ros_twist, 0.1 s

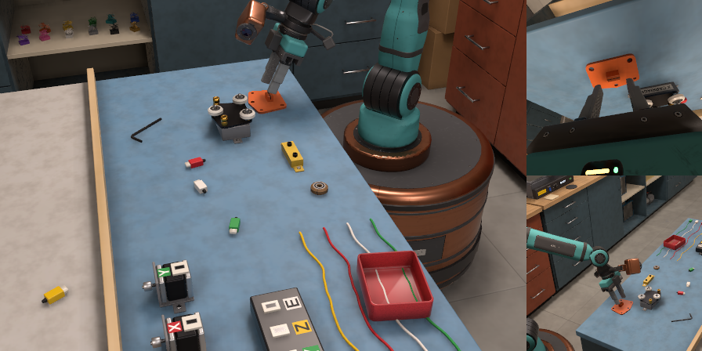R 558 -50 46, 34 -25 -91, 60 80 0, 43. Camera 1587 763 698, -64 -52 -57, -62 78 -2

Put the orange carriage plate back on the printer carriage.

twist: {linear: {x: 0.000, y: 0.001, z: 0.000}, angular: {x: 0.00, y: 0.00, z: 0.00}}
gripper: {position: 0.043}
